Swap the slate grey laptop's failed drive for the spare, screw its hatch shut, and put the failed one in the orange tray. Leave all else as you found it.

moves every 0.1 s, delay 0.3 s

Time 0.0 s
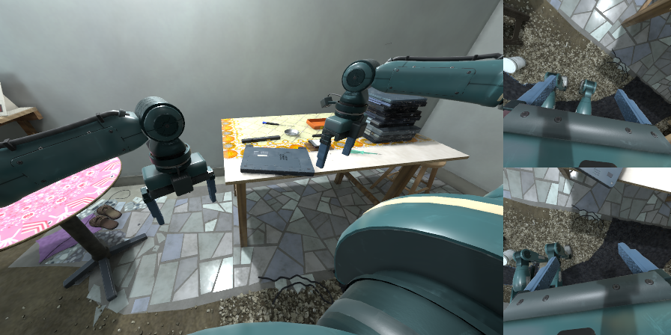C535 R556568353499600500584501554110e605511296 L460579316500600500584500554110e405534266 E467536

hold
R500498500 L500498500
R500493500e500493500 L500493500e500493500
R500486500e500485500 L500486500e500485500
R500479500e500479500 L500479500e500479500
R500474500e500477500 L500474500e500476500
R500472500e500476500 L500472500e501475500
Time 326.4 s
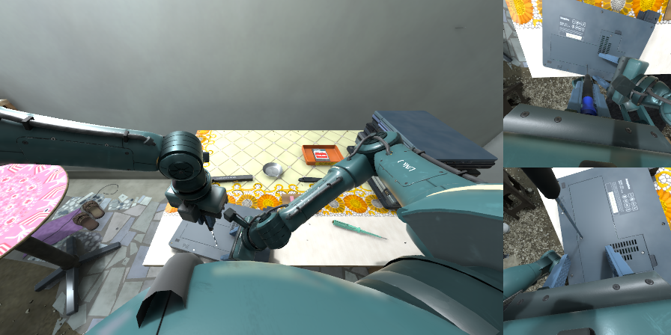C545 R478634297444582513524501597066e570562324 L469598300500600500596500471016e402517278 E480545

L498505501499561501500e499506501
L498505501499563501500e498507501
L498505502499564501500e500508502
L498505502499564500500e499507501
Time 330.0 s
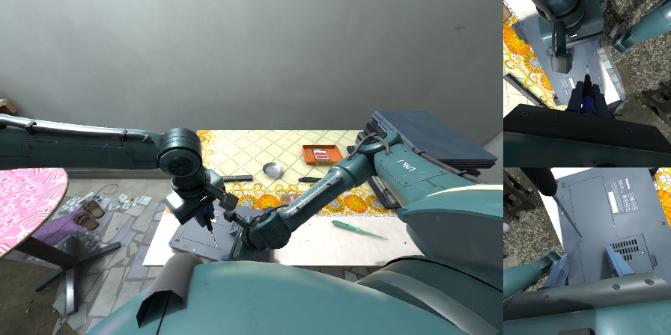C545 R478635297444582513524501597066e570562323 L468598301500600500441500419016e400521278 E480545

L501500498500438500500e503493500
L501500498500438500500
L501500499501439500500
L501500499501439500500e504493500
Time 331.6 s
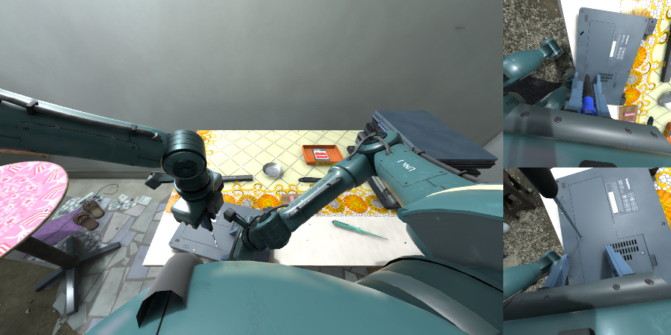C545 R478635297444582513524501597066e570562323 L470598300500600500525500597016e407509277 E480545

hold
hold
L499504499500526500500e499504501
L499505498500550501500e497508502
L498505497500562501500e495511502
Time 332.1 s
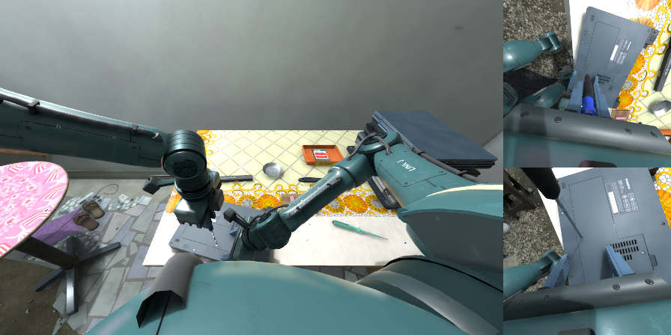C545 R478635297444582513524501597066e570562323 L470598300500600500523500597016e407509278 E480545

L497505498499564500500e493512501
L497505498499565500500e492512500
L497505499499564500500e495513501
L497505499499563501500e495511501
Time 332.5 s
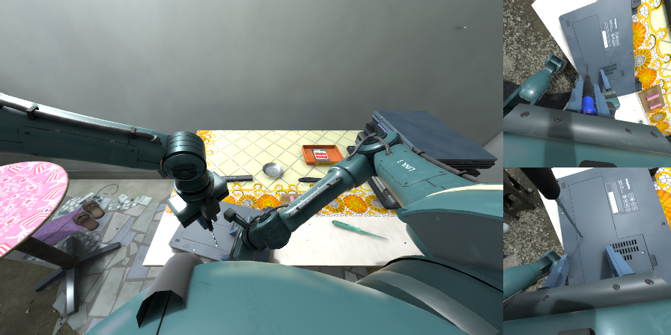C545 R478635297444582513524501597066e570562323 L470598299499600501578500563016e406511278 E480545

L497505500499561501500e496510501
L498505500499547501500e496508501
L498505500499532500500e498507501
L498505500499524500500
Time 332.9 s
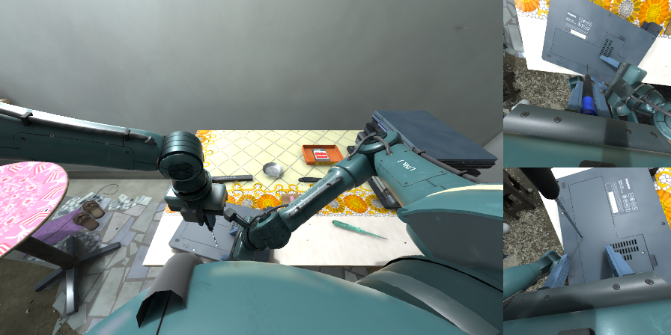C545 R478634297444582513524501597066e570562323 L469598299500600501598500478016e403514278 E480545

L498505500499522500500
L499505500499522501500
L499505500499525501500
L498505500500538501500e499505501
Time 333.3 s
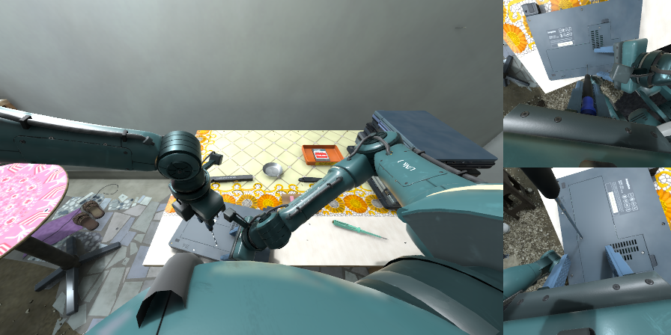C545 R478634297444582513524501597066e570562324 L469598300500600501578500438016e402516277 E480545

L498505501499553500500e499506501
L498505501499561501500e497508501
L499505501499564501500e499509502
L499505501499564501500e500508502
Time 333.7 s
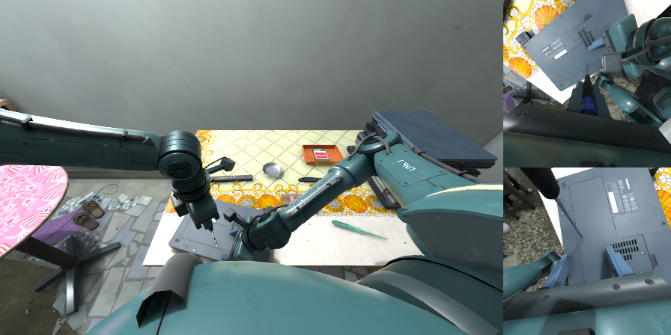C545 R478635297444582513524501597066e570562324 L468598300500600501534501406016e401518278 E480545

L500505502499564500500e500508502
L500505502499564500500e500509502
L500505501500561500500e501508502
L500505500500547500500e500506501
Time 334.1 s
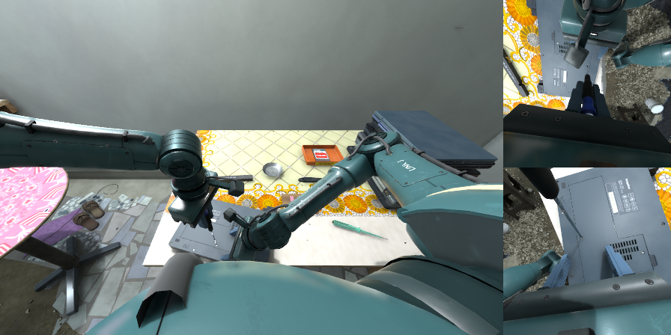C545 R478634297444582513524501597066e570562324 L468598301499600500457500410016e400520278 E480545

L500505500500532500500
L500505500500524500500
L500505500500522500500
R500500500500500500500 L500500501500500500500
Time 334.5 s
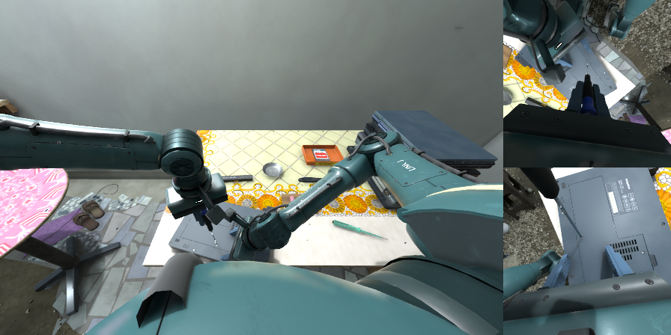C545 R478634297444582513524501597066e570562324 L469598301500600500406500466016e400522278 E480545

hold
hold
hold
hold
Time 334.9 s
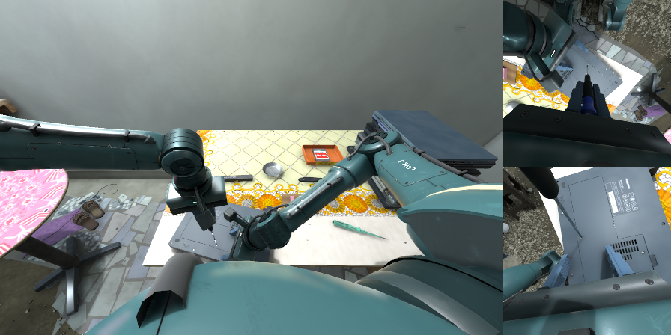C545 R478634297444582513524502597066e570562323 L469598301500600500403500474016e400522278 E480545

R501500500
R506497499 L500496499
R514493497 L500491500500499500500
R524487496 L501486501500495499500
R531482498500498502494 L502484502499488497500
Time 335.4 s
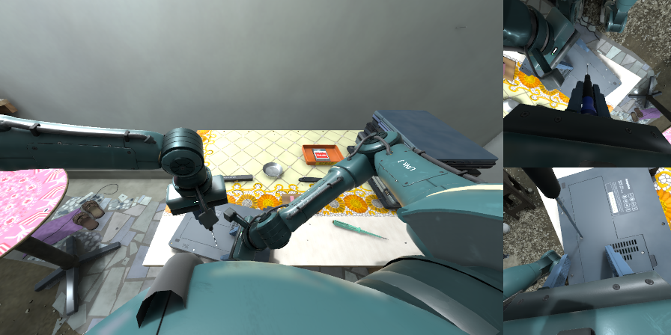C545 R478634297444582513524501597066e570562323 L469598301500600500404500473016e400522278 E480545

R529477509500494505500 L504487504498477494500e494495495
R522475518500492507500 L506492506497470492500e493498495
R511482515500494505500e529481485 L504497505498479494500
Re518504487
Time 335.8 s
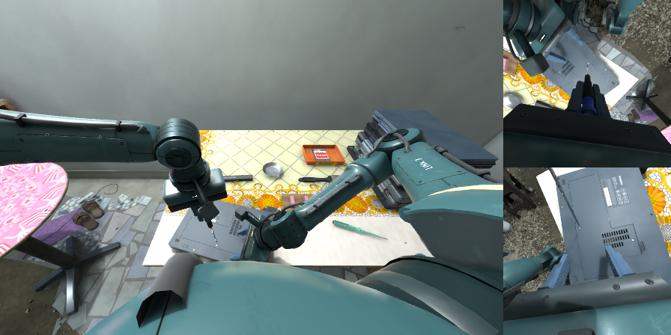C545 R489628296442581512523502597061e586554318 L470592301503600500408502462016e399520276 E480545

Re511517488 L500500500500499500500
R501501500e509519487 L500500500
Re510517487 L500500500500500500500
R501501500499500500500e509517487
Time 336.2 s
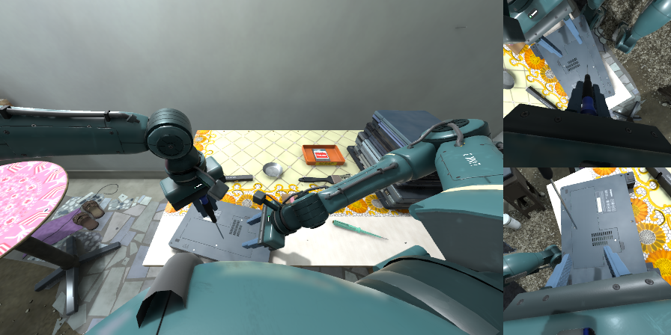C545 R493622301437577508516503599060e596552313 L471591303510600499420507440016e397520276 E480545

Re507517487
Re507518486
Re506517486
Re505517486
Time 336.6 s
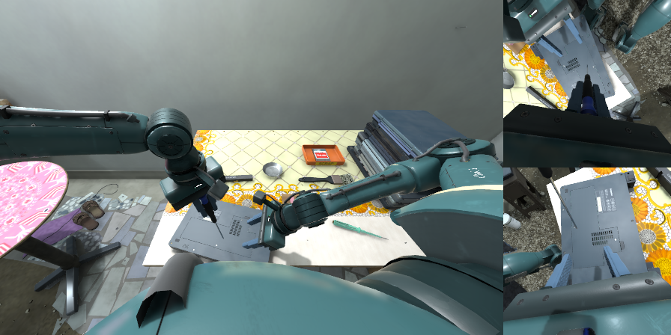C545 R493622301437577508516503599060e598557309 L471590303510600499420507440016e397520276 E480545

R500501500e505517486
R500501499e504518485
Re503518484
Re503518484
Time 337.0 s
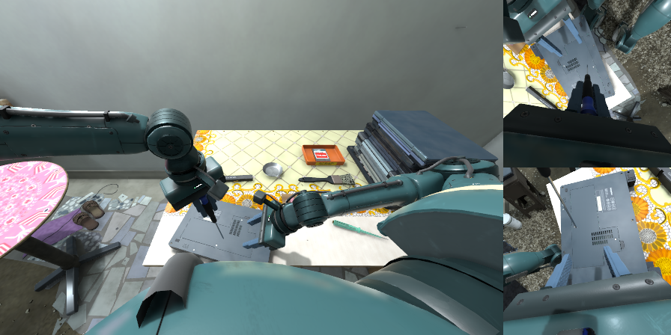C545 R493622301437577508516503599060e601566302 L471591303510600499420507440016e397520276 E480545

Re502519483
Re501520482
R500500499e500521480
Re499521479
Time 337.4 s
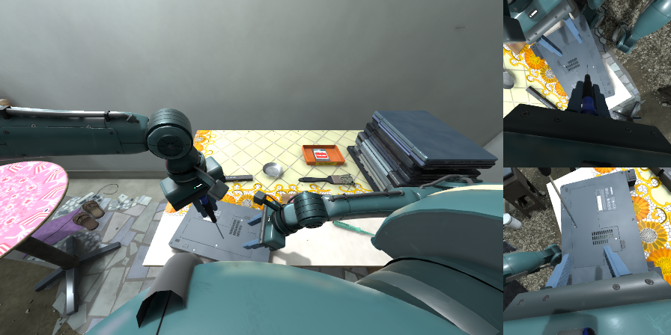C545 R493622301436577508516503599060e602572297 L471591303510600499420507440016e397520276 E480545

R501501499e497521477
Re495523475
R500501500499500499500e493526473
R500500500e489526472
